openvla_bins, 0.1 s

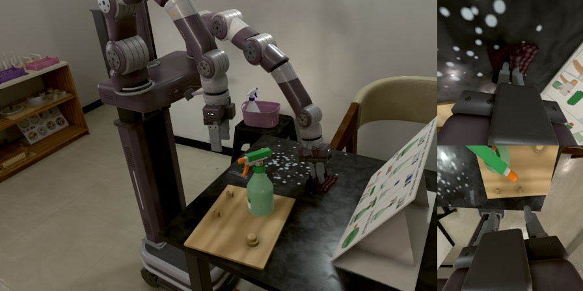R 6 -12 1000, 9 86 50, -33 50 -80, 56. L 336 113 1188, 23 92 31, 80 1 -61, 8. Base. Camera 1488, -10 -86 -49

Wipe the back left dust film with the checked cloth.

132 145 123 126 105 115 153 126 115 121 128 128 128 16 128 128 128
